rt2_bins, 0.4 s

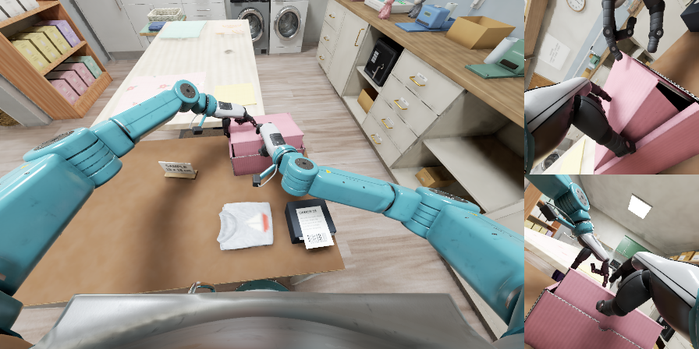R 545 7 975, 59 31 -75, 75 13 65, 28, tips 15 17 124, 15 77 126, 6 44 75. L 648 72 937, 23 -23 -95, -22 93 -28, 64, tips 17 9 122, 16 -97 125, 6 -44 74. Base. Head 0 54. Camera 136 0 1365, 58 0 -81, 0 -100 0

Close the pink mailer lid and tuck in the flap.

0 132 125 117 128 128 128 181 128 128 128 128 128 128 128 128 128 128 128 128 128 128 128 94 128 128 128 128 130 128 128 128 128 128 128 128 128 128
